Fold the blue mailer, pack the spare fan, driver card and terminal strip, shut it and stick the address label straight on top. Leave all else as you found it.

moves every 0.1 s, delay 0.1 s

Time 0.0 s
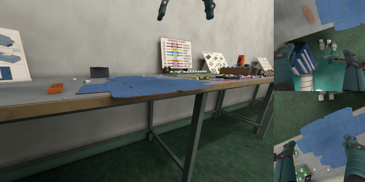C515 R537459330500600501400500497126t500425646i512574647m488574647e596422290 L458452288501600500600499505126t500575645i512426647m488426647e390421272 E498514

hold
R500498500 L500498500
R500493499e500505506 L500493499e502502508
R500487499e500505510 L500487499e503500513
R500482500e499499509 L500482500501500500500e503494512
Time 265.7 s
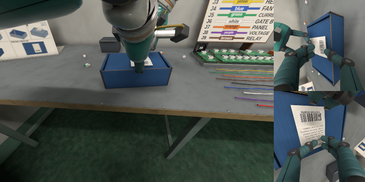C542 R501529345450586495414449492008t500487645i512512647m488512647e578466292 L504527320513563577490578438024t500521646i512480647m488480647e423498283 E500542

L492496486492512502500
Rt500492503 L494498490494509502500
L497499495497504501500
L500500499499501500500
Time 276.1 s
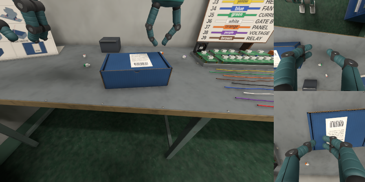C542 R522519337496600503400496493017t500482645i512517647m488517647e577443290 L440509307500600500400500499039t500529646i512473647m488472647e379454264 E500542

R535490472499501499500t500496500i500504500m500504500e537486482
R536492472499502498500t500496500i500504500m500504500e535488481
R536492473498502498500t500496500i500504500m500504500e534489479
R535492473t500496500i500504500m500504500e533491477
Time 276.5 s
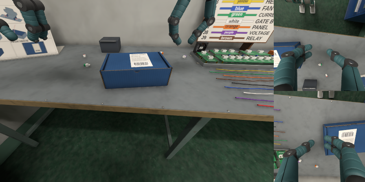C542 R537514325498600502400498496027t500477645i512521647m488521647e594436283 L440509307500600500400500499039t500529646i512473647m488472647e379454264 E500542

R535490473499501499500t500496500i500504500m500504500e533491474
R536491472499502499500t500497500i500504500m500504500e532493472
R536493472498502499500t500496500i500504500m500504500e531496471
R533491475e527496471
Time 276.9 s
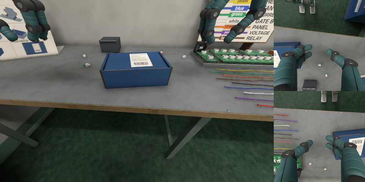C542 R553511313499600501400499498035t500473645i512526647m488525647e609433271 L440509307500600500400500499039t500529646i512473647m488472647e379454264 E500542

R520496484499501499500t500498500e515496482
R507499494e503498495
R500500500e499500501
hold
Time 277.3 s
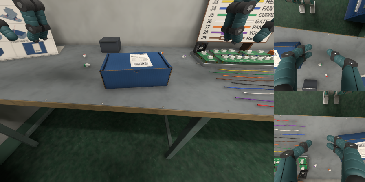C542 R560509307500600500400500499040t500471645i512528647m488528647e617431263 L440509307500600500400500499039t500529646i512473647m488472647e379454264 E500542

hold
hold
hold
hold
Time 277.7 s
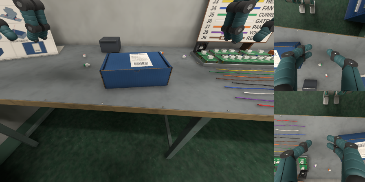C542 R560509307500600500400500499040t500471645i512528647m488528647e617431263 L440509307500600500400500499039t500529646i512473647m488472647e379454264 E500542

hold
hold
hold
hold
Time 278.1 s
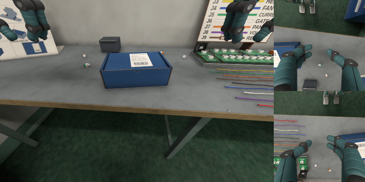C542 R560509307500600500400500499040t500471645i512528647m488528647e617431263 L440509307500600500400500499039t500529646i512473647m488472647e379454264 E500542

hold
hold
hold
hold
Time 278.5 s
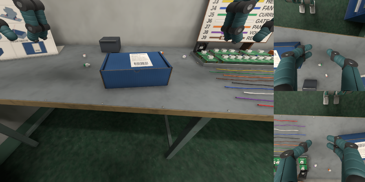C542 R560509307500600500400500499040t500471645i512528647m488528647e617431263 L440509307500600500400500499039t500529646i512473647m488472647e379454264 E500542

done
